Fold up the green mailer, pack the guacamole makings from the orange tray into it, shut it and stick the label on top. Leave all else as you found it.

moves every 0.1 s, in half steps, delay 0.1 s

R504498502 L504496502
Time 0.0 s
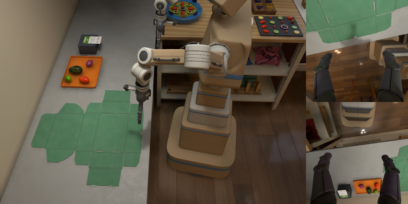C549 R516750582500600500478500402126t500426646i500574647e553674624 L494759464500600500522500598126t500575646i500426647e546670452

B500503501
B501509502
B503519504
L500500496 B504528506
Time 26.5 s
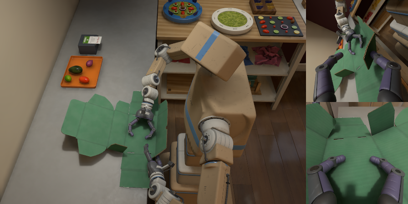C549 R488804454478548415403500526058t500464635i500539637e522762566 L502784423491532595554581478070t500543646i500456647e541736321

Rt500496502i500503502 L490492581481530512500
Rt500496502i500503502 L508500581480534516500t500500499
Rt500496502i500502502 L525508577480538518500
L540518568484544523500
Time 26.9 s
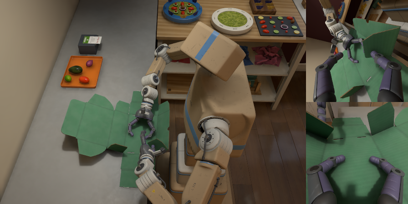C549 R488804454478548415403500525058t500463635i500538636e522762566 L501783439509544589539581456071t500544646i500456647e522743333

L549528555490552525500
Ri500502501 L545526538494544522500t500501500
Ri500501501 L524512518497524510500
L495492491500492496500
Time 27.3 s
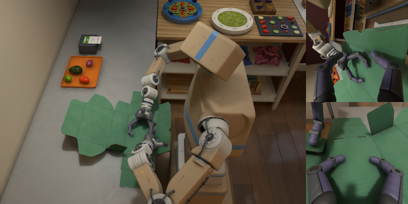C549 R487804454478548415403500525058t500463635i500538636e522762566 L510789450529553580509581443071t500544646i500456647e511746343

Rt500497502 L465474467504460482500
Ri500500501 L453468443510444475500t500501501
L457472428517446473500t500502501
Ri500499501 L466484410519452470500
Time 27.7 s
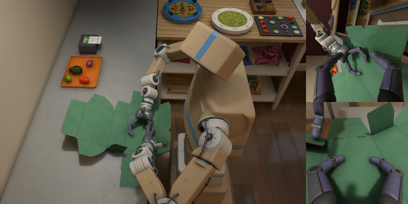C549 R487804454478548415403500525058t500463635i500538636e522762566 L503784442513547588534581452072t500544646i500456647e525743331

L476494395518458464500t500501500
L478506397512464455500t500499500
Ri500498501 L475516409505470444500
Rt500497502 L462528440499480432500e490496503
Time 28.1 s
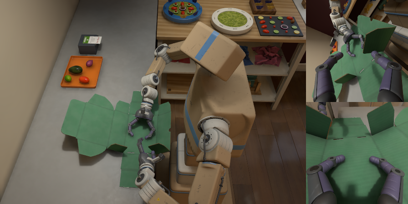C549 R487804454478548415403500525058t500463635i500538636e522761566 L497783422498537593567570474072t500545646i500456647e539736322

Ri500497500 L448538477492492421500
L438544502488500416500
L437546510486502416500
Rt500498502i500497501 L453534510488502435500
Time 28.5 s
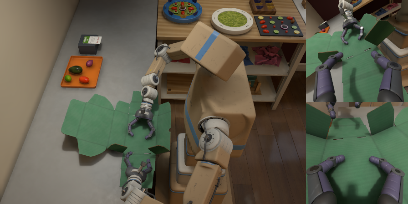C549 R487804454478548415403501525058t500462636i500537636e522761566 L486792416515538591595521476072t500545646i500456647e521742333

Ri500497501 L479514508493500467500
Rt500499501i500497501 L497502506497500492500
Rt500500501 L504498502
Ri500496501
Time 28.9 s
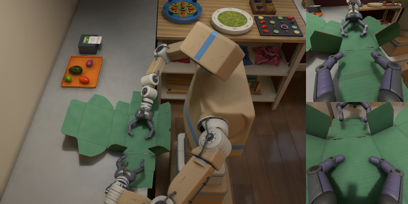C549 R487804454478548415403501526058t500462636i500537636e522762566 L481796417523537590597498476072t500545646i500456647e515743339

Lt500503500i500497500
Rt500500501 Lt500518499i500482499
Ri500495500 Lt500538493i500461493
Lt500548483i500452485
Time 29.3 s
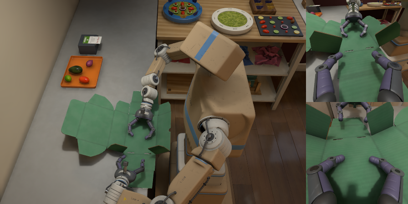C549 R487804454478548415403501526058t500462636i500537636e522762566 L481796417523538590597498475093t500556646i500446647e515743339

Rt500501500 Lt500537481i500459482
Lt500520487
Ri500494500
Lt500507494
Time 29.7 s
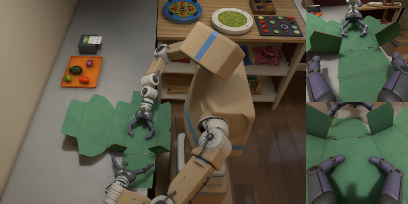C549 R487804454478548415403501526058t500462636i500537636e522762566 L481796417523538590597498475126t500598631i500399630e515743339

Lt500502497
Rt500502500
Ri500493500 L493510511
L477532528500502500500
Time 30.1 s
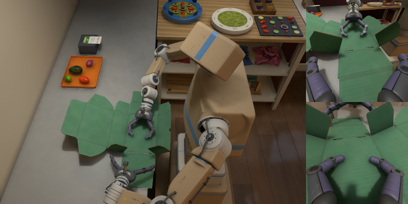C549 R487804454478548415403501526058t500462635i500537636e522762566 L481797418523538590597498475126t500601626i500398629e514744340

L472540544
L479534552498502500500
Rt500503500i500492500 L491518553498500500500
L501506556498500498500
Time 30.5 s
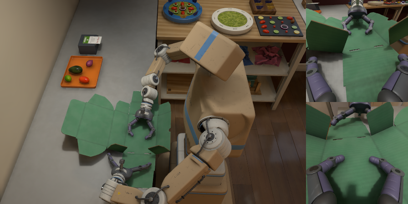C549 R487804454478548415403501526058t500462635i500537636e522762566 L476804427525538589596498474126t500601626i500398629e507748350

L516494544500502504500
L537480516502506518500
Rt500504500 L553478493500510526500
Ri500491500 L561492488491512527500e535484449
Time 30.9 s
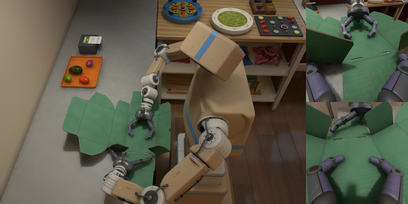C549 R487804454478548415403501526058t500462635i500537636e522762566 L481802432525539589596505471126t500601626i500397628e511749346

L551506495486502525500
Rt500504500 L529514511488486523500
L512514525493472515500
Rt500505500i500490500 L507508531497466508500
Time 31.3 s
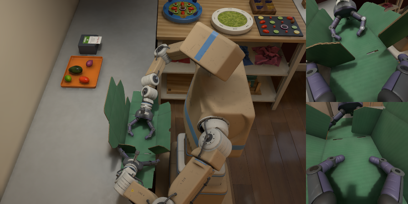C549 R487804454478548415403501526058t500462636i500537636e522762566 L488803432513550586595519474126t500601626i500396627e520749337

L505498527502470498500t500488510
Rt500505499 L504490516507486491500
L503486508509498487500t500495505i500502502
Ri500489499 L499480508511498485500t500498501i500511509
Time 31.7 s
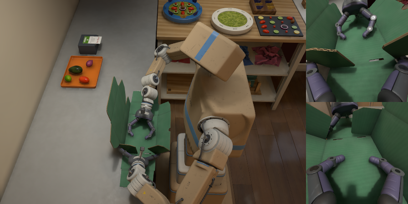C549 R487804454478548415403501526057t500463635i500537636e522762566 L488803435500548588598518490126t500597631i500397628e524751335

Rt500504500 L499476508514498481500t500492504i500522515
L499474508514498481500t500485508i500530518
L499474508512498481500t500483509i500524514
Rt500503501i500490500 L499474508512498479500t500481510i500521510
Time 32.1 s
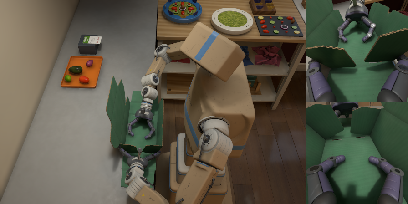C549 R487804454478548415403501526056t500464635i500536635e522762566 L488800435503540592599509493126t500596631i500408636e525752335

L497482508510500483500t500475513i500524508
L498492502t500478512i500522507
L498498500
hold
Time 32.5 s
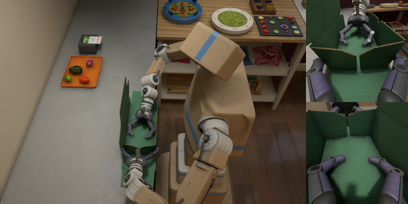C549 R487804455478548415403501526056t500464636i500536636e522762566 L488798435506534594600501493126t500588636i500416639e525752336

Ri500491500
hold
hold
R511498509t500498510i500495511e495488506
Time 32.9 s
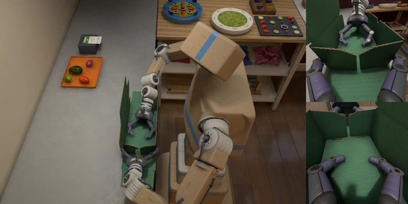C549 R487804455478548415403501526055t500464636i500536636e522762566 L488798435507535594600501492126t500588636i500416639e524752336

R514472521t500493514i500496513 L498498500
R514462564498492498500i500500512
R510460607494486499500t500495503i500506504
R511466636492482499500t500498498i500508499
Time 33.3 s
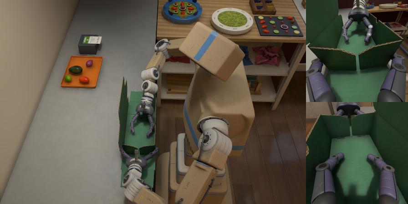C549 R489799467482549415402502522063t500457649i500537650e526754577 L488798435507535594600501493126t500587638i500414637e525752336

R511468636492482501500i500507497
R513470640493478511500t500499498e561432572 L502498500
R517470636496474524500
R521470637500466544500
